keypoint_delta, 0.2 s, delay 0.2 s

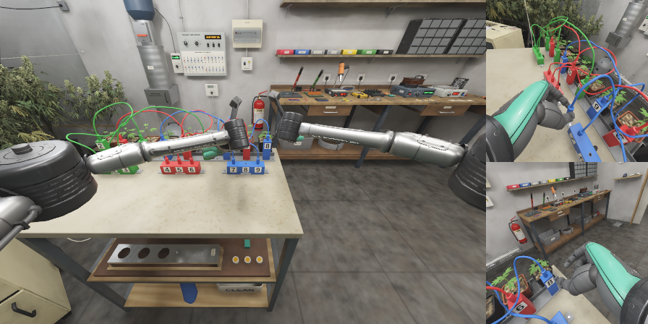R 143 282 580, -31 69 66, 86 -10 51, 12, tips 15 28 124, 15 67 126, 6 43 73, -10 40 65, -22 39 58. L -84 306 522, 16 70 69, 98 -5 -18, 1, tips 15 -36 124, 15 -59 126, 7 -45 62, -10 -44 56, -22 -41 51. Base. Head 0 28. Camera 451, 0 58 81, 100 0 0

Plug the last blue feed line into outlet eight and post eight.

R539480420512516488503515486t500500499i500500500m500500501r500500501l501500501 L544510483497500502506500500t499486495i503516495m500500500r500500500l501501501 B500500500
